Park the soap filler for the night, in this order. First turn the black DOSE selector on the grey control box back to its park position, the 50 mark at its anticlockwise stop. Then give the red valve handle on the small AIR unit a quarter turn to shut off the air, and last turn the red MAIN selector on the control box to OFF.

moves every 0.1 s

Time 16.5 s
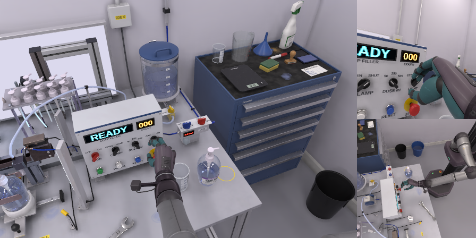C542 R477678409458555573525430567025t515527624i523567626m506567625r490541564l478540557e507621284

R539483525489498478500r500500502l500500502e501472508
R537484528489498478500l500500502
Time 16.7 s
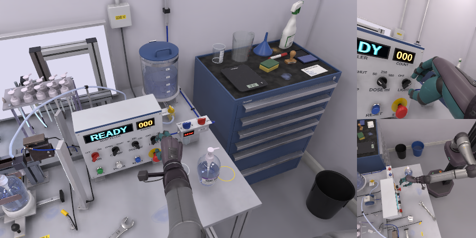C542 R484676414465564568515432572025t515527624i523567626m506567625r490540565l478540558e507616285

R536485531490498478500r500500501
R535486532490498479500
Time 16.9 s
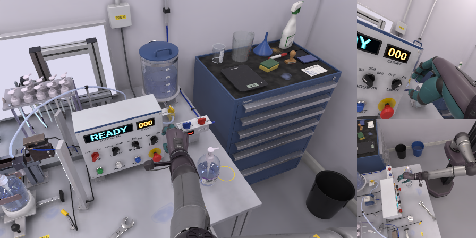C542 R490674419473572564505435576025t515527624i523567626m506567625r490541566l478540559e508610290

R534486534490498479500l501500501
R532487535489498479500
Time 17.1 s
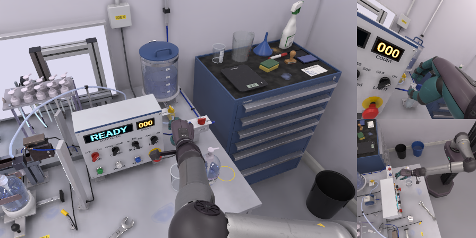C542 R496672425482579559496440580025t515527624i523567626m506567625r490540566l479540559e509602297

R530488536489498478500
R529489536489498479500
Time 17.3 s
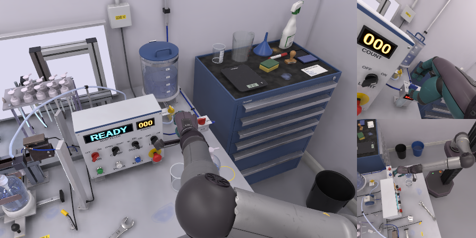C542 R502671431492584553488447584025t515527624i523567626m506567625r490540566l479540559e512595305

R529490536489497479500
R529491537489497479500
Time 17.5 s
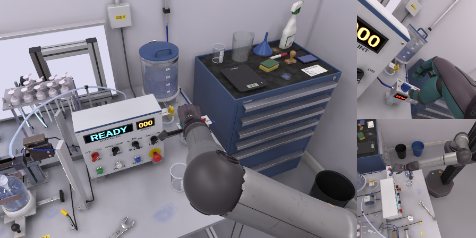C542 R507669437502588547480454587025t515527624i523567626m506567625r490540566l479540559e515590313

R529493538489497479500
R528495538490498479500
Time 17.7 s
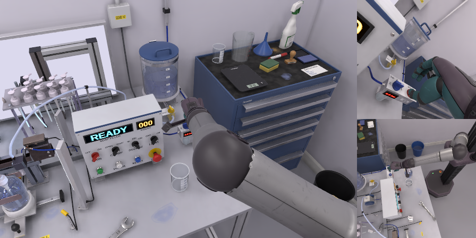C542 R512669443513590541474463589025t515527624i523567626m506567625r490540566l479540559e519586321

R526498535490498479500
R523501531490498479500
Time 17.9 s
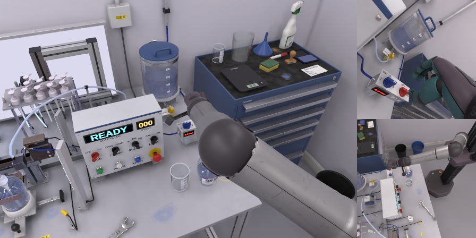C542 R517668449524590536469472591025t515527624i523567626m506567625r490540566l479540559e521585328

R517505523491498481500
R512507515492498485500
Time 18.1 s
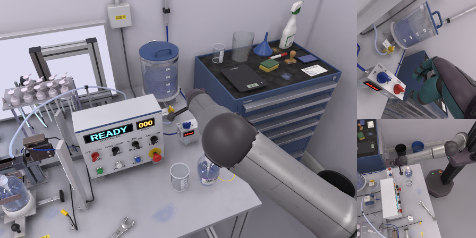C542 R520670453534589531465481592025t515527624i523567626m506567625r490540566l479540559e523587333

R506506507495498491500
R503502503498499496500
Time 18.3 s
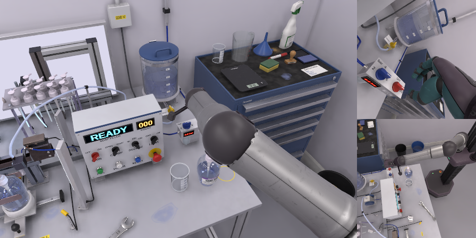C542 R521671455538588529463486592025t515527624i523567626m506567625r490540566l479540559e524588336

hold
hold
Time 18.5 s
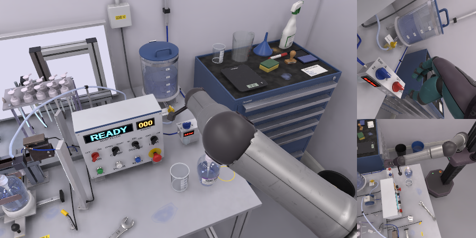C542 R521671455539587529463486592025t515527624i523567626m506567625r490540566l479540559e524589336

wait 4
R501499498
hold
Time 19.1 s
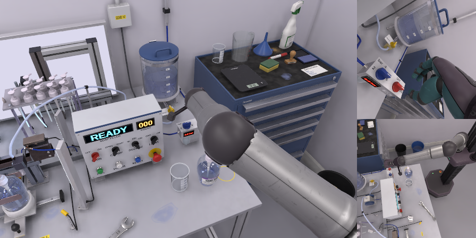C542 R521671455539587529463486592025t515527624i523567626m506567625r490540566l479540559e524589336

hold
hold
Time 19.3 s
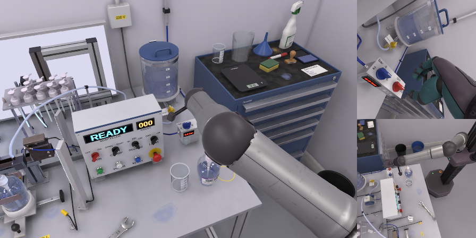C542 R520671454539587529463486592025t515527624i523567626m506567625r490540566l479540559e524589336

R505511503
R507524505
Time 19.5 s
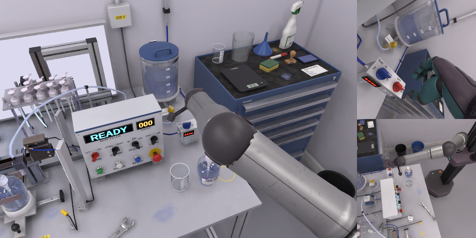C542 R521672455539587529463486592025t515527624i523567626m506567625r490540566l479540559e524589336

R510534507
R509534507t500504500i500495500m500496500
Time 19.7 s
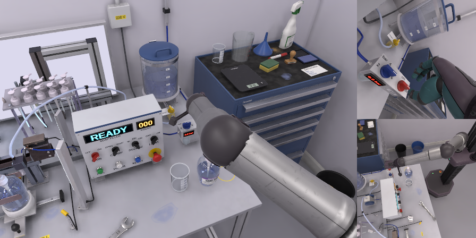C542 R522679456539587529463486592025t515527624i523567626m506567625r490540566l479540559e523593338

R507526505
R505518502t500504500i500494499m500496500
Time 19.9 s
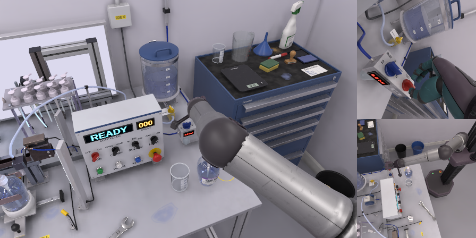C542 R523683457539587529463486592018t515530624i523562626m506564625r490540566l479540559e523596340

Rt500504500i500494499m500496500
R503503500i500495500m500496500
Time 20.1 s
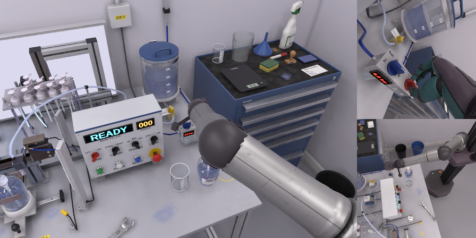C542 R524685457539587529463486592013t516532624i524559625m506562625r490540566l479540559e523598341

R502500500t499503500m500496500
R502500500500499500500t499504500i500496500m500496500
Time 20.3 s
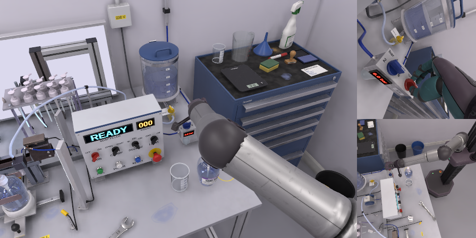C542 R524685457539587529463486592010t515533624i524557625m506559625r490540566l479540559e523598341

R502500499500492500500i500495500m500496500
R503499498500484500500t500504500i500499500m500496500
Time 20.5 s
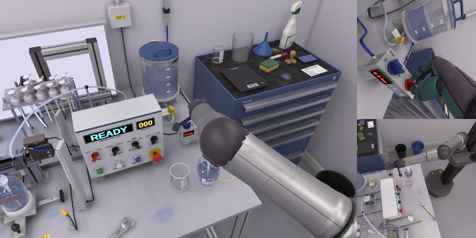C542 R524685458538587531458486590006t515535624i524556626m506557625r490540566l479540559e523597342

R504499497500478500500t500504500m500498500
R504500497500476501500t501503499i499496498
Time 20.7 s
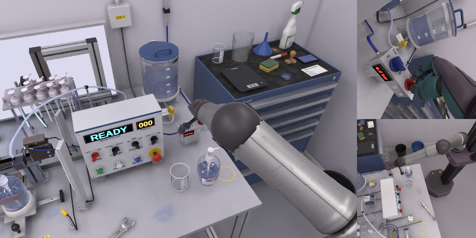C542 R524685457534587536447486584005t515537625i524558626m506556625r490540566l479540559e529591345

R503500497500476501500t501509497i498491497m500496498r500500498l500500498
R503500498499476501500t501514494i498487495m499493496r500500497
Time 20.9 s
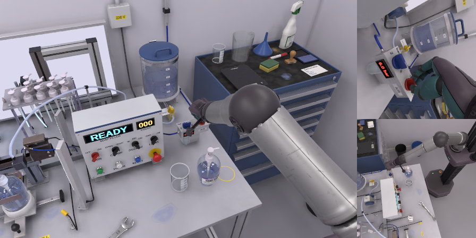C542 R524685457528587540436486575004t516537624i524558626m507555625r490540565l479540558e538584351

R503499498499475500500t501515494i497486495l500500497
R503499497499475500500r500500497
